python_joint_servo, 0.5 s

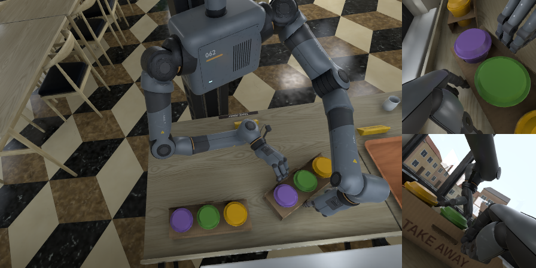R joints 21 28 -81 99 -56 -73 102, 464 40 65, 64 6 -76, 76 7 65, 0, tips 17 39 123, 24 51 125, 6 46 122, -13 52 121. L joints 54 24 -50 61 72 -83 -43, 596 108 41, -22 37 -90, -8 92 39, 71, tips 17 13 122, 29 -105 124, 6 -44 75, -13 -40 67. Torso joints 664. Base. Camera 650 -305 881, -53 16 -83, 44 89 -11
right.servo_j([0.366, 0.487, -1.406, 1.732, -0.974, -1.268, 1.782])
right.gripper.move(0.000)
right.move_thumb(0.017, 0.039, 0.123)
right.move_index(0.024, 0.051, 0.125)
right.move_middle(0.006, 0.046, 0.122)
right.move_ring(-0.013, 0.052, 0.121)
left.servo_j([0.935, 0.424, -0.872, 1.072, 1.258, -1.455, -0.746])
left.gripper.move(0.071)
left.move_thumb(0.017, 0.013, 0.122)
left.move_index(0.029, -0.105, 0.124)
left.move_middle(0.006, -0.044, 0.075)
left.move_ring(-0.013, -0.040, 0.067)
torso.move(0.664)
base.move(0.000, 0.000, 0.000)

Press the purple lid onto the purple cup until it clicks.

right.servo_j([0.377, 0.483, -1.396, 1.710, -0.954, -1.244, 1.787])
right.move_thumb(0.017, 0.044, 0.123)
right.move_index(0.024, 0.049, 0.124)
right.move_middle(0.006, 0.051, 0.124)
right.move_ring(-0.014, 0.052, 0.121)
left.servo_j([0.939, 0.416, -0.873, 1.059, 1.271, -1.464, -0.765])
left.gripper.move(0.072)
left.move_thumb(0.016, 0.013, 0.122)
left.move_index(0.029, -0.108, 0.123)
left.move_middle(0.006, -0.043, 0.076)
